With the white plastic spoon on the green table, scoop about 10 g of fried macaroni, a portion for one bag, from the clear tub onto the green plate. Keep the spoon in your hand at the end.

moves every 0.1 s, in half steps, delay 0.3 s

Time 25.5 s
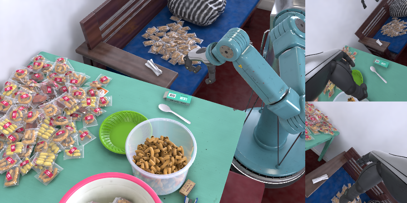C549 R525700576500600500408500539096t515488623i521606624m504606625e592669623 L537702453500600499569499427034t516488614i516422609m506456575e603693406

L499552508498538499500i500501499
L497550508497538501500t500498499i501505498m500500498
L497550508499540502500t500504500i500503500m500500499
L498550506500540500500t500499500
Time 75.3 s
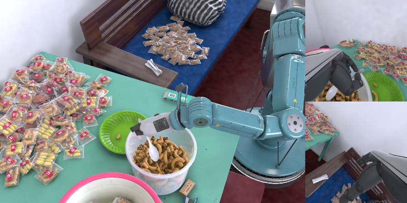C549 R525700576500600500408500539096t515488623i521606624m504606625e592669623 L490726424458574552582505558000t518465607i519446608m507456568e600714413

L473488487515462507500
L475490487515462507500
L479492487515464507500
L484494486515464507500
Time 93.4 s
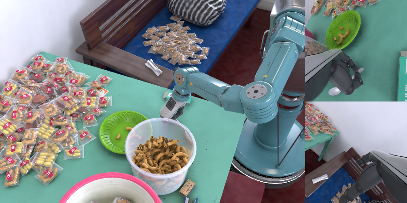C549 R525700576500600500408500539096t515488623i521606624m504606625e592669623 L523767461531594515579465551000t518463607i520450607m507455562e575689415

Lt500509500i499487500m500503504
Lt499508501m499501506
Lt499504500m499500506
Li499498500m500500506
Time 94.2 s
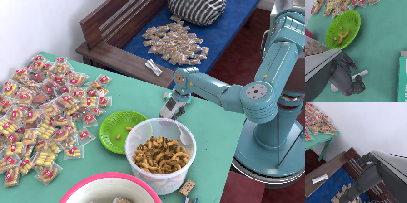C549 R525700576500600500408500539096t515488623i521606624m504606625e592669623 L522767461531594515579466551012t518472606i518435607m506456570e575689415

hold
L500498500
L500486500
L499474502499500502500
L498468506494498511500
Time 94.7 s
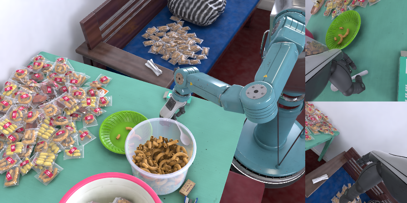C549 R525700576500600500408500539096t515488623i521606624m504606625e592669623 L523767461531594515579465551012t517472606i517435607m506456574e575689415

L497470508489494521500
L497474509485492527500
L497480509484492528500
L496484511484494528500
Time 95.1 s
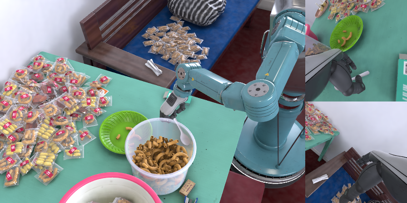C549 R525700576500600500408500539096t515488623i521606624m504606625e592669623 L522763461528595514580469551012t517472606i517435607m506456574e575687414

L497486509485494527500
L497490508490496518500
hold
hold
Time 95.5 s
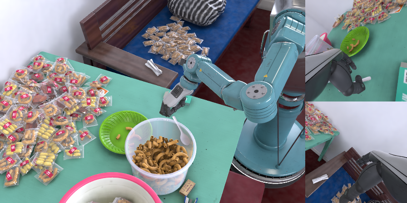C549 R525700576500600500408500539096t515488623i521606624m504606625e592669623 L520758463505600503581494558012t517472606i517435607m506456574e575689415

hold
L504516501500514500500
L506532502500530500500
L508540503500538500500
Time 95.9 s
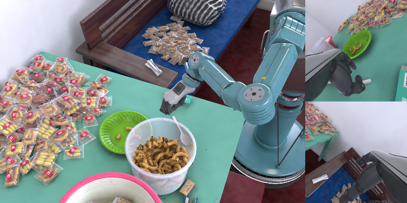C549 R525700576500600500408500539096t515488623i521606624m504606625e592669623 L520757464500600499580500560012t517472606i517435607m506456574e574692416

L506540502503536499500
L506542502503528499500
L504542501500518500500
L504536501
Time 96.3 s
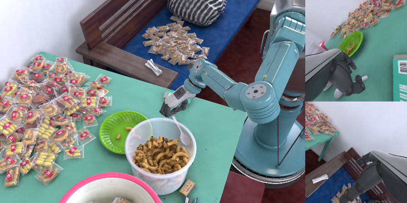C549 R525700576500600500408500539096t515488623i521606624m504606625e592669623 L521763464500600499591500542012t517472606i517435607m506456574e576689414

L500526500
hold
Li500499501
Lt500500501
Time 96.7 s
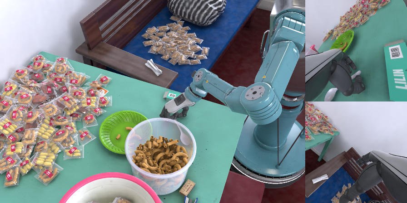C549 R525700576500600500408500539096t515488623i521606624m504606625e592669623 L522771464500600500595500532012t517472606i517435607m506456574e576690414

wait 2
Lt500495500i500504501
L500504500
Li500504501
Li500504500
Lt500499500i500504500
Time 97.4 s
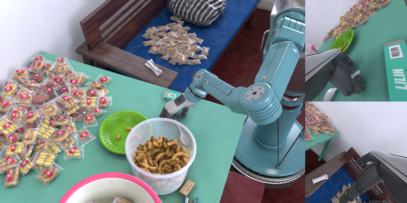C549 R526700576500600500408500539096t515488623i521606624m504606625e592669623 L522771464500600500595500532011t517472606i518435607m506456574e576690414

Lt500498500i500504500
Lt500497500i500504501
Li500504501
Lt500497500i500504501
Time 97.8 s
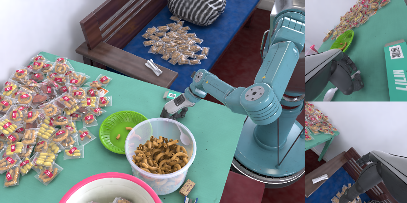C549 R525700576500600500408500539096t515488623i521606624m504606625e592669623 L521771464500600500595501532003t517467606i518440607m506456574e576690414

L504504501t500502500i500500501
L504498499t500500499i500502499
L504490499t501498498i501503498m500500497
L502482501t501496499i501504498
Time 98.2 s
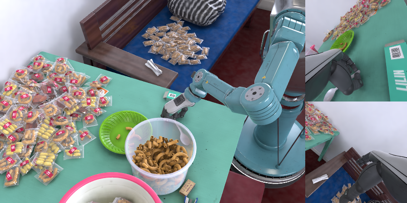C549 R525700576500600500408500539096t515488623i521606624m504606625e592669623 L521771464499600500595501532000t517464606i518443608m506456574e576690414

L499474502t501496498i501504498m500500497
L498460499t501495498i501505498m500500497
L498444499t501494497m500500497
L500436500m500500497
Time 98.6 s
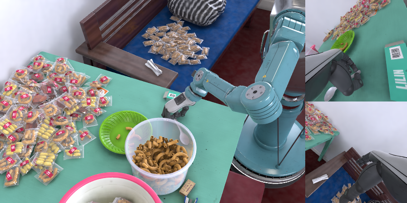C549 R525700576500600500408500539096t515488623i521606624m504606625e592669623 L522769464500600500595500532000t517465606i519444607m506456572e576688414

L503440499m500500497
L501462498m500500497
L500486500
Lm500500497
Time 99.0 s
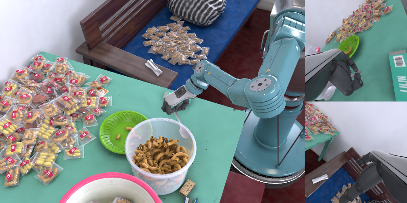C549 R525700576500600500408500539096t515488623i521606624m504606625e592669623 L522759464500600500595500532000t518465606i519445608m506456568e577680413

hold
hold
L512456502511512498500t501489494i501509495m500499500
L524412504522522497500t501488494i501510495m500499501
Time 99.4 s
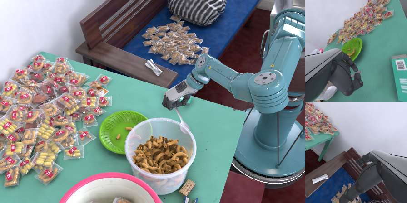C549 R525700576500600500408500539096t515488623i521606624m504606625e592669623 L522754464500600500595500532000t518465606i519445608m506456565e578676413

L531390502525526494500t502487493i502510494m500500502e583340515
L532396500526526492500i502511494e592362529
L523414495523522495500t502486492i502512493e580386540
L515434492520518496500e559410543
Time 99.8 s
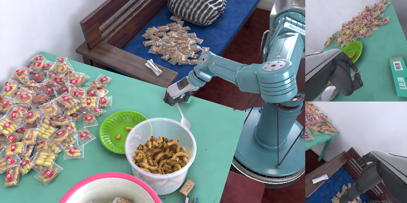C549 R525700576500600500408500539096t515488623i521606624m504606625e592669623 L524745465501600507597497524000t517465607i519445608m506455564e583661414

L511442493518516498500t502490495i500509495e549444529
L505444485518516498500t502490495e555498493
L503448478520518496500t503489494i502511493
L505452474523522495500t503488493i503512492
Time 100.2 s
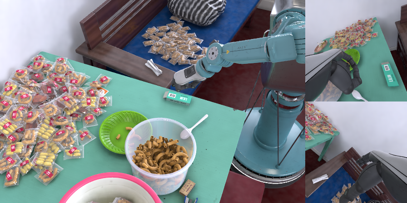C549 R525700576500600500408500539096t515488623i521606624m504606625e592669623 L530727465508597522599490507000t517459604i520449606m506456565e599637421

L502460475523524495500t503487493m500500499
L501478485t503488494i503511493m500499498
Lt502493496i502507495m500500497
Lt502497498i501503498m500500497
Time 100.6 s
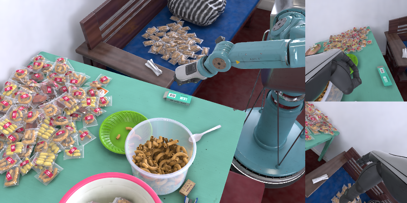C549 R525700576500600500408500539096t515488623i521606624m504606625e592669623 L531716461513593534599489494000t517459605i519450607m506456565e611644415

L502504501499502502500t501500499i501501499m500500498
L516524497496514505500t501504500i500496500m500500502
L533546496492526510500t500510501i499489501m500501508
L539558496489532513500t500512502i498485501
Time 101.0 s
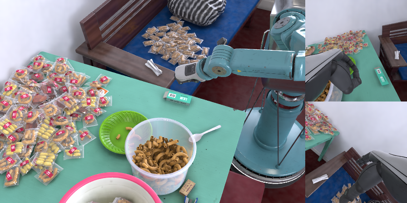C549 R525700576500600500408500539096t515488623i521606624m504606625e592669623 L531713459516591538598488487000t517459605i519449607m507456562e612650412

L542560495489534513500t500511503m500500506
L542562495487534513500t500505500m500500506
L542562495488534511500
L542560495490534511500t500500499
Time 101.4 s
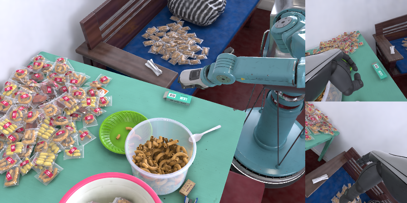C549 R525700576500600500408500539096t515488623i521606624m504606625e592669623 L536721458516594531596493472005t517468606i519439608m507457568e616654410

L542560495489534513500
L542560495489534513500i499501500
L542560495488534511500t500499501
L541560493488534511500
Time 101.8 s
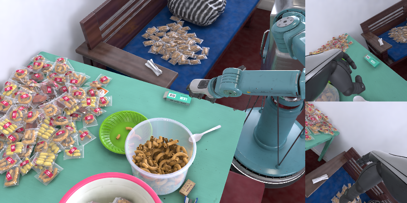C549 R525700576500600500408500539096t515488623i521606624m504606625e592669623 L544732457514597521588498452013t517473606i518433608m507457574e619660408

L542562495487534513500t500499500
L542562495489534513500
L540564494490534511500
L531564496491526508500
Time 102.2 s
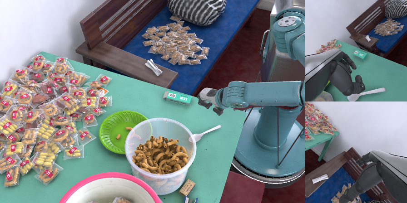C549 R525700576500600500408500539096t515488623i521606624m504606625e592669623 L553747455508599509571501430012t517472607i517434608m507457574e622665407

L520562496494516504500
L509554499
L503548499499502502500
L500536500
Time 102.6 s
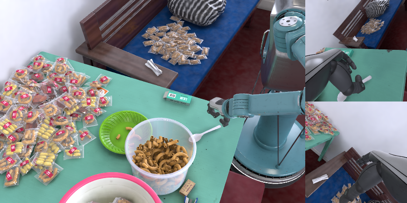C549 R525700576500600500408500539096t515488623i521606624m504606625e592669623 L561760454501600501554500416011t517471606i517434608m507457574e622670406

L500524500
L500512500
hold
Li500500501
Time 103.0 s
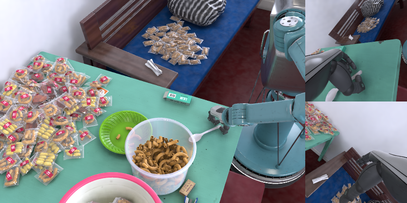C549 R525700576500600500408500539096t515488623i521606624m504606625e592669623 L562771454500600500551500414011t517471606i517434608m507457574e618674405

hold
Lt500500501
Lt500496501i500504501
L503504499
Lt500496500
L501504498t500497500i500504501
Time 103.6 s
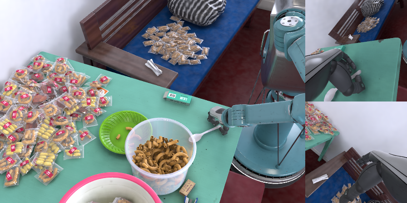C549 R525700576500600500408500539096t515488623i521606624m504606625e592669623 L562771454499600500551501414011t517471606i518435607m507457574e617675405

Li500504501
Lt500498500i500504500
Lt500498500i500504500
Lt500497500i500504500
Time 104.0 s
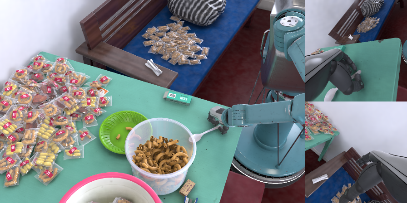C549 R525700576500600500408500539096t515488623i521606624m504606625e592669623 L562771454499600500551501414005t517468606i518438607m507457574e617675405

Li500504501
Lt501501500i500499501
L501500498t501500499i500501499
L503492499t501498498i501502498m500500497
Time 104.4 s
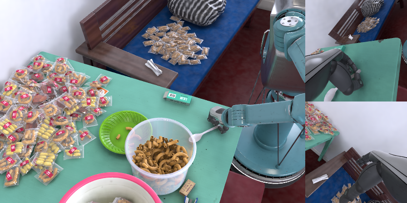C549 R525700576500600500408500539096t515488623i521606624m504606625e592669623 L562771454499600500551501414000t517465606i519443607m507457574e617675405

L501484498t500497499i500504499
L500478500t500497499m500500497
L500468500t500496499i500504499m500500497
L502454501t501494498i501505498m500500497
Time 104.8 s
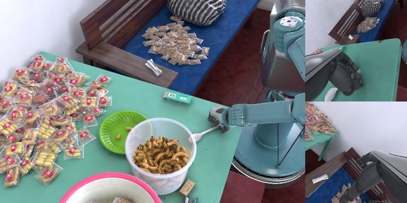C549 R525700576500600500408500539096t515488623i521606624m504606625e592669623 L562770454500600500551500414000t518465605i519444607m507457573e617674405

L501440503t501494497m500500497
L502436501m500500497
L500450500m500500497
L500476500m500500497
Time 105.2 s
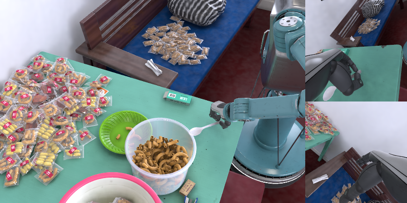C549 R525700576500600500408500539096t515488623i521606624m504606625e592669623 L562762454500600500551500414000t517465606i519444607m507457569e621671406

hold
Lt501494497m500499498
hold
L499492502501500498500t501492496i501507496
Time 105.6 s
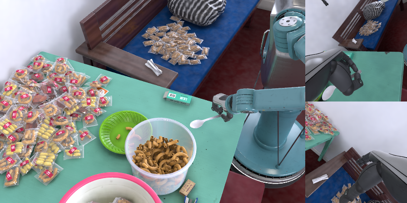C549 R525700576500600500408500539096t515488623i521606624m504606625e592669623 L563754454500600500551500414000t518464606i519444608m507457565e627667408

L496454507508494490500t502489494i502510495m500500501
L492414512515486482500t502488493i502510494
L489392513518484477500t502487493i502511494m500500502
L486390510519484475500t502486492
L477394505520484473500i502512493
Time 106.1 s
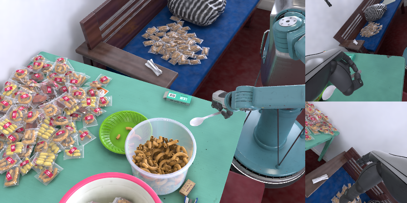C549 R525700576500600500408500539096t515488623i521606624m504606625e592669623 L562747455504600504553501415000t518464606i520445608m507456564e628666408

L469402498522482474500
L456414485522482474500t502485491i502513492
L444428473522482472500
L431444462522482472500t502484490i501514491m500500499
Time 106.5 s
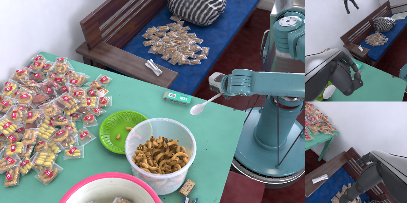C549 R525700576500600500408500539096t515488623i521606624m504606625e592669623 L559725457521596518563501423000t518464607i520445608m507456566e629663409

L423460453522480472500
L419470445522480474500t503482489i503515490
L416480442520482473500
L414500441519482475500
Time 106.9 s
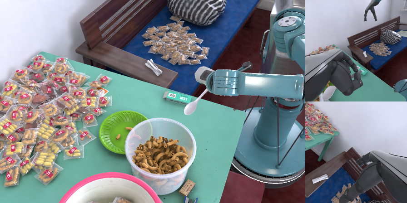C549 R525700576500600500408500539096t515488623i521606624m504606625e592669623 L547710452535586536573499432000t517464607i519445608m507456565e618663407

L416524442519484475500t504481488i504516489m500500499
L431554454515488482500
L448574466509490486500t504480487i504517488m500499499
L465578473505494491500
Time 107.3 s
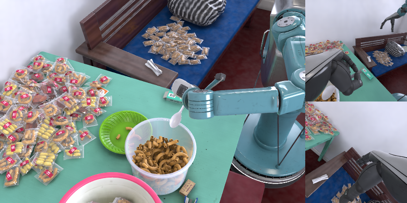C549 R525700576500600500408500539096t515488623i521606624m504606625e592669623 L530707440544572554581494442000t517464607i519445608m507456565e600668407

L472572476504496493500
L475558473506498496500
L479544470506500496500
L484536473
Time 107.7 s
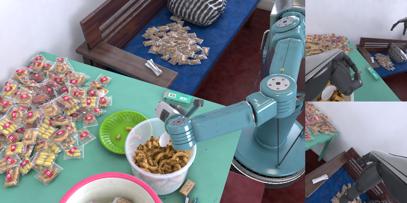C549 R525700576500600500408500539096t515488623i521606624m504606625e592669623 L520721433547563562583491446000t517464607i519445608m507455564e584678410

L486536478496500501500
L491538484489500507500
L493538489482500511500
L494534492476500515500
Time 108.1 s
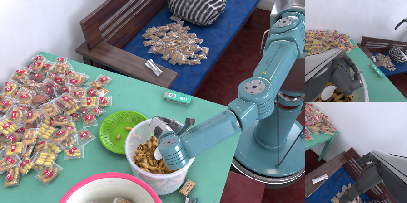C549 R525700576500600500408500539096t515488623i521606624m504606625e592669623 L516730428548559564584490446000t517464607i519445608m507455564e572686416

L496530492473500518500
L497526495470500519500
L497520495470500519500
L496516494470500519500t505479486m500500499
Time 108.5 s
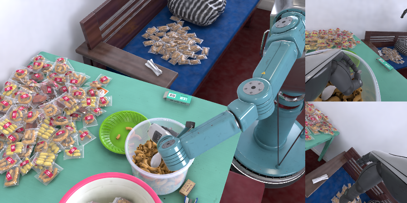C549 R525700576500600500408500539096t515488623i521606624m504606625e592669623 L514738425543571555584490447000t517464607i519445608m507455564e572687416

L496514494471500518500
L497512495470500519500
L499510496470498519500
L499508497470498519500
